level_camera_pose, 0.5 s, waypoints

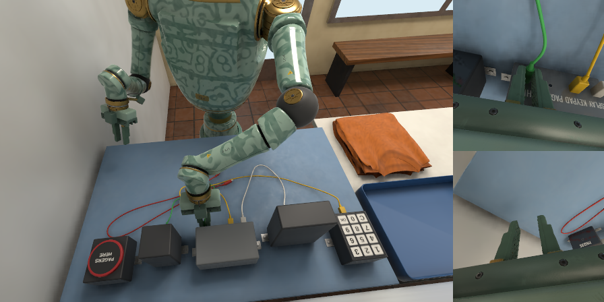R -389 582 487, -16 91 -39, 92 -1 -40, 28. L -81 661 210, 4 94 -33, 100 -1 10, 11. Base. Camera 709, -2 80 59, 100 2 0
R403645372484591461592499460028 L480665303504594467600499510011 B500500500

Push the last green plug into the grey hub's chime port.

R403646371484591461592499460028 L480665300504594466600500510000
